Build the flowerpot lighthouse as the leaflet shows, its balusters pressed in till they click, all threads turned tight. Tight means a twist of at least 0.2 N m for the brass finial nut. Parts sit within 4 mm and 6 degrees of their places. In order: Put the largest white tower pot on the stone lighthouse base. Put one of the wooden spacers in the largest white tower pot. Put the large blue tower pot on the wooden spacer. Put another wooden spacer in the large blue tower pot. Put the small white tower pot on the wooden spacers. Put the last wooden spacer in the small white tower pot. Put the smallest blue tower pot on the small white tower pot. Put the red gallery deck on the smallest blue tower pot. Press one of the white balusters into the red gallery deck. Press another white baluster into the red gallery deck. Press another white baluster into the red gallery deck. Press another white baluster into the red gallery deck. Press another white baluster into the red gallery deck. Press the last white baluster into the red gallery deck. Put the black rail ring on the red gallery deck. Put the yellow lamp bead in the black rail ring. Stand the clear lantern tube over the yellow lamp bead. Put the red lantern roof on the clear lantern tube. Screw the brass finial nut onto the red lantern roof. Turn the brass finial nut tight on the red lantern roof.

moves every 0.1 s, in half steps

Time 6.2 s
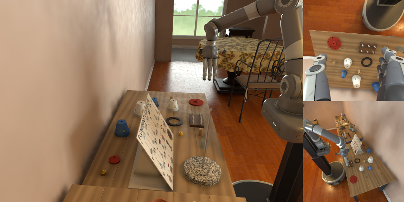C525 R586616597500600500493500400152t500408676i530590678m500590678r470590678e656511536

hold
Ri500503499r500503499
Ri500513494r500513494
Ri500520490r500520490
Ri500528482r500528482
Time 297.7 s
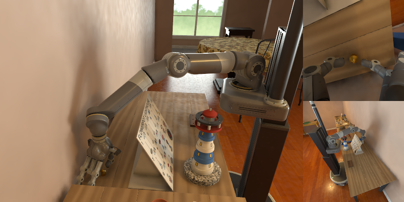C525 R442685447500600500453501412043t500465657i530625657m500531660r470625657e521570484

R500510500t500500501i500499501m500496499r500498502
R500510500t500502500i500500499m500499500r500499500
R501512502i500500499r500500499
R501512502i500501499m500502501r500501499
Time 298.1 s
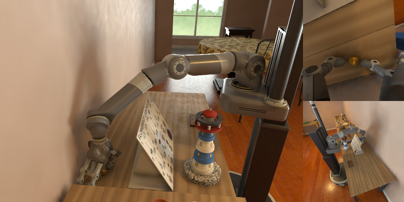C525 R442687447500600500453500412040t500466658i530624657m500529660r470624657e521572484

R500510500
R500510500t500501500
R500510500
R500506500
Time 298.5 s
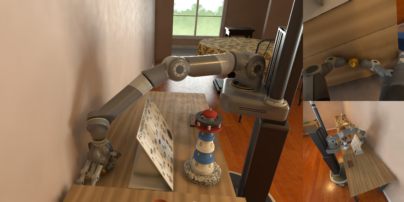C525 R442689447500600500453500412040t500467658i530625656m500530660r470625657e521574484

R501498502
hold
hold
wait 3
Rt500505500m500495500
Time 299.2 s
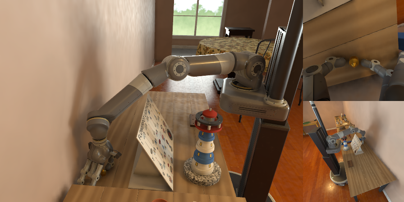C525 R442689447500600500453500412040t500467658i530625657m500531660r470625657e521573484

hold
Rt500505500m500495500
Rt500504500m500495500
Rm500495500
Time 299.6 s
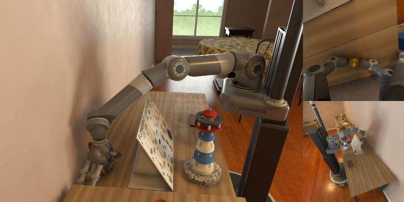C525 R442689447500600500453500412030t500472658i530625657m500525660r470625657e521574484

Rt500503500m500495500
Rt500503500m500495500
Rt500504500m500495500
Rt500500499m500498499
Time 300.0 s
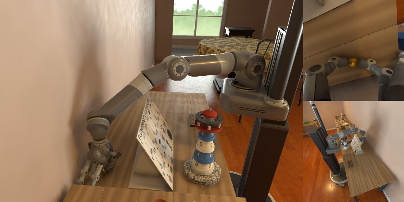C525 R442689447500600500453500412023t500474659i530625657m500521661r470625657e521574484

Rt500501498i500496503m500496497r500497503
Rt500503498i500493506m500493496r500493506
Rt500504498i500493506r500493506
Rt500505498i500492506m500492497r500492506
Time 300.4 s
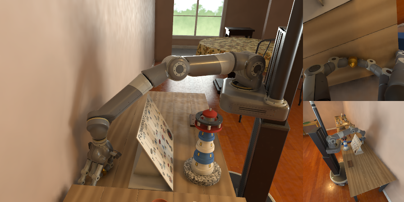C525 R442689447500600500453500412022t500474658i530620661m500519659r470620661e521574484

Ri500492506r500492506
Rt500505498i500492506r500492506
Ri500492505r500492506
Ri500492505r500492505
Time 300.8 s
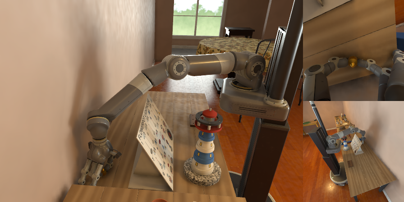C525 R442688447499600499453499412021t500474657i530614665m500519660r470614665e521573484

R501496502i500492505r500492505
R502484503i500492505r500492505
R504466502502498499500i500492505r500492505
R505446501502494499500i500492505r500492505
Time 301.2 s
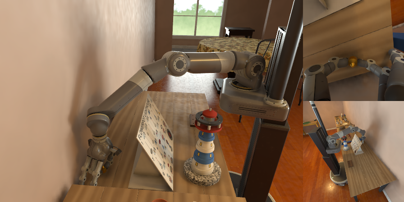C525 R442685447500600500453499412021t500474657i530606670m500519660r470607670e521569485

R510426501501488497500i500492505r500492505
R515412502500482496500i500491504r500493504
R516402504500478496500
R518396503500478496500
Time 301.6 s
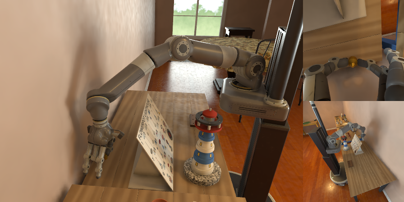C525 R445667448501600500465500406021t500474657i530596675m500519660r470598675e523553487

R520394502500476496500
R521394504499476494500
R521396504499476494500
R523396503499474494500
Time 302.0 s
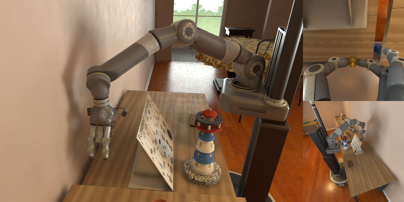C525 R450641448504600499485500401021t500475657i530595675m500519660r470598675e528538491

R528396504501474495500
R534396506501474495500
R540400504499472494500
R545404506501470495500
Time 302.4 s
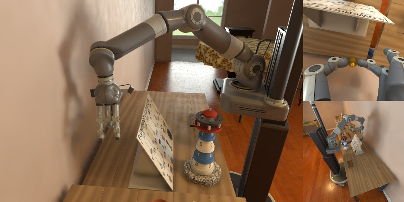C525 R458619449508600500506500400021t500475657i530595675m500519660r470598675e535524494

R553410508501470495500
R564414506501470495500
R575424509501468495500
R584436508501468495500
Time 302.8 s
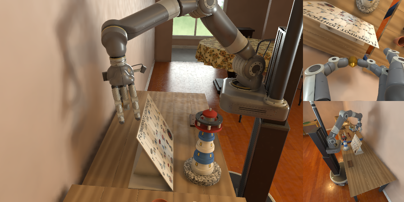C525 R470603451509600503527500404021t500475657i530595675m500519660r470598675e546510498

R591444509502468496500
R595450507501466497500
R600456504501466497500
R600462501501464497500
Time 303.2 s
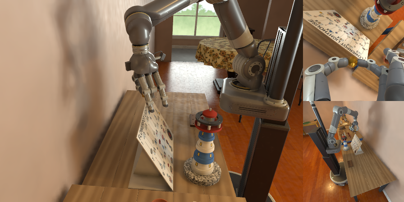C525 R493591453509599506553500415021t500475657i530595675m500519660r470598675e563496503

R600472496499464498500
R601484494498464501500
R601494494498464501500
R601502494498464501500
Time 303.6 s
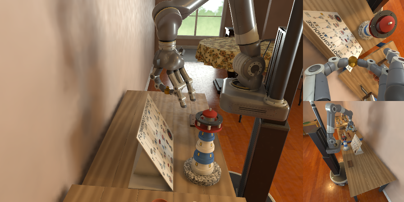C525 R515588452505600507574500433021t500475657i530595675m500519660r470598675e581487506

R599510495497464502500
R598516497495464503500
R597518498494466501500
R596520497496466500500
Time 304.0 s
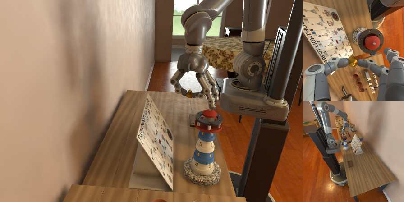C525 R537592451502600504590500455021t500475657i530595675m500519660r470598675e601482507

R589522496496468500500
R580522497496470500500
R566522501496476500500
R553522499496480500500
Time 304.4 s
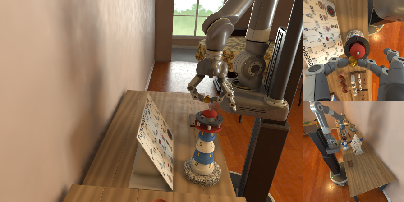C525 R553597451500600501597501475021t500475657i530595675m500519660r470598675e617481508

R535524500497488499500
R516524500499494498500
R502518499
hold
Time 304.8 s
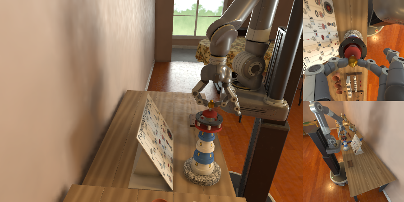C525 R557602450500600500598500480021t500475657i530595675m500519660r470598675e618481508

R500500500
hold
hold
hold
hold
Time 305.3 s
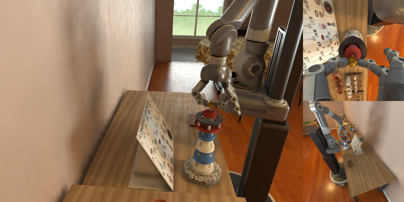C525 R557602450500600500598500480021t500475657i530595675m500519660r470598675e618481508

hold
R501502502
R500506504
R500508504
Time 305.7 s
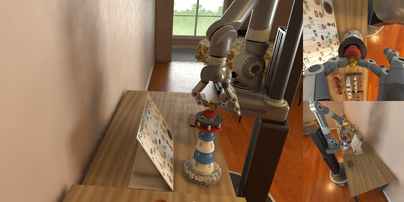C525 R557603451500600500598500480021t500475657i530595675m500519660r470598675e618481508

R499510503
R501508502
R501508502
R500510500
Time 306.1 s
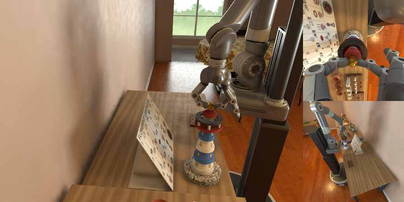C525 R557605451500600500598500480021t500475657i530595675m500519660r470598675e617481508

R500508500
hold
hold
R500500500500518500500
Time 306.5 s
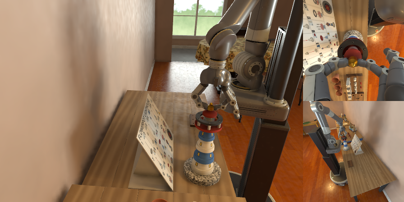C525 R557605451500600500598500478021t500475657i530595675m500519660r470598675e616481508

R500500500500536500500t500505498i500499501m500492497r500499500
R500500500500554500500
R500500500500572500500r500499500
R500500500500586500500r500498501
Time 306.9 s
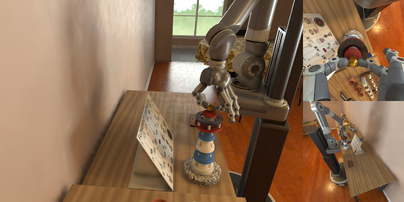C525 R557605451500600500577500436021t500475657i530594676m500519660r470596676e616481508

R500500500500592500500
R500500500500594500500
R500500500500596500500
R502500499500596500500
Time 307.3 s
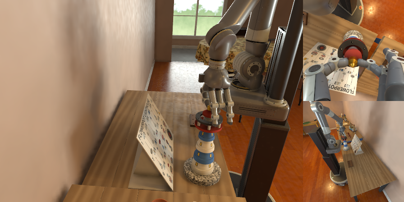C525 R556605451500600500515500401021t500475657i530594676m500519660r470595677e616481507

R500500500500596500500
R500500500500596500500
R500500500498596501500
R500500500498598501500
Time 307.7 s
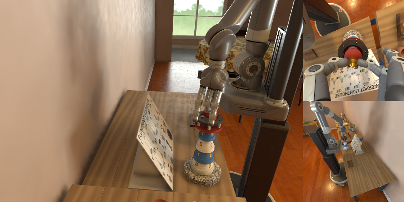C525 R556605451500600500444500417021t500475657i530594676m500519660r470595677e616482507

R503500501500596500500
R500502500500596500500
R502500499500596500500
R503500501500596500500e510502489
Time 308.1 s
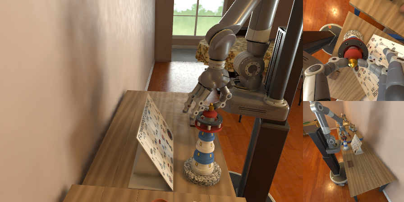C525 R556605451500600500403500476021t500475657i530594676m500520660r470595677e617482506

R500502500500598500500
R502500499500600500500
R503500501500600500500
R501500502500600500500
